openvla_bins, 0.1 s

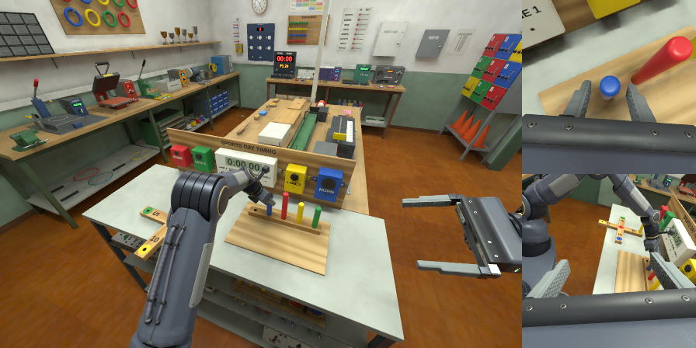R 291 107 369, -88 11 45, 20 -79 58, 110. L 34 114 872, 45 44 78, 64 45 -62, 48. Base. Camera 734, 0 -81 -59

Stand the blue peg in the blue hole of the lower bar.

128 128 128 128 128 128 255 132 131 133 128 128 128 111 128 128 128
